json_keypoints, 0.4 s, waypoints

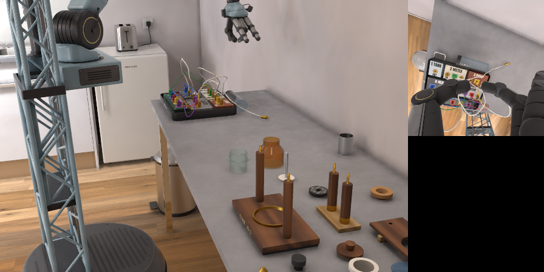R 811 172 309, 6 -9 -99, 5 -99 10, 20, tips 0 -23 158, 30 123 158, 0 21 160, -30 123 159. Base. Camera -250 -1659 599, 41 85 -33, 90 -44 -3
{"arm": {"points": [804.3, 183.0, 428.2, 810.4, 191.7, 307.0, 812.2, 151.7, 310.9], "thumb": [0.0, -23.0, 157.9], "index": [30.3, 123.3, 158.4], "middle": [0.0, 20.5, 160.0], "ring": [-30.3, 122.6, 158.9]}, "base": [0.0, 0.0, 0.000]}

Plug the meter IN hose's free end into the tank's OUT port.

{"arm": {"points": [805.1, 96.4, 405.9, 839.7, 88.6, 289.5, 820.1, 53.7, 293.0], "thumb": [0.0, -22.0, 157.9], "index": [30.3, 125.0, 157.1], "middle": [0.0, 21.2, 159.9], "ring": [-30.3, 125.2, 157.0]}}
